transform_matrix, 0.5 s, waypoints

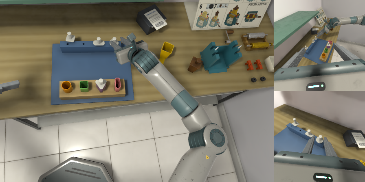R 813 -33 986, 59 52 -62, 66 -75 -1, 40. L 492 230 1219, 64 -57 -51, -65 -76 4, 128. Base. Camera 318 -108 1773, 34 -7 -94, 22 -96 16
right matrix: 0.470 0.660 0.586 0.813 0.405 -0.751 0.522 -0.033 0.784 -0.008 -0.620 0.986; gripper: 0.040
left matrix: 0.408 -0.648 0.643 0.492 -0.305 -0.760 -0.573 0.230 0.861 0.038 -0.508 1.219; gripper: 0.128
base: 0.000 0.000 0.000

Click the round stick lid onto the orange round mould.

right matrix: 0.474 0.641 0.604 0.850 0.399 -0.768 0.501 -0.008 0.785 0.004 -0.620 0.937
left matrix: 0.409 -0.649 0.642 0.492 -0.306 -0.760 -0.574 0.230 0.860 0.038 -0.509 1.219
